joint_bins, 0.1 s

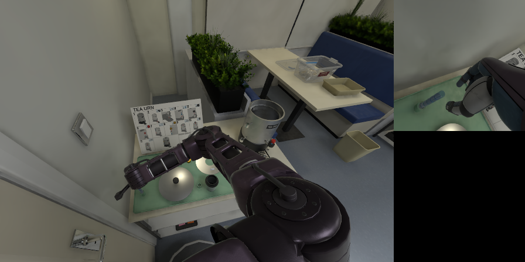R joints 58 24 -96 94 16 -66 86, 503 -4 185, 5 0 -100, 99 9 5, 19, tips 12 18 105, 12 61 105, 6 37 63, -8 34 56, -18 33 50. Torso joints 851. Base. Head -37 48. Camera 114 -50 811, 54 -41 -74, -60 -80 0

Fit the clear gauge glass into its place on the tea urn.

125 125 128 122 126 131 128 58 128 128 128 128 128 128 128 128 128 128 128 128 128 128 128 128 128 128 128 128 128
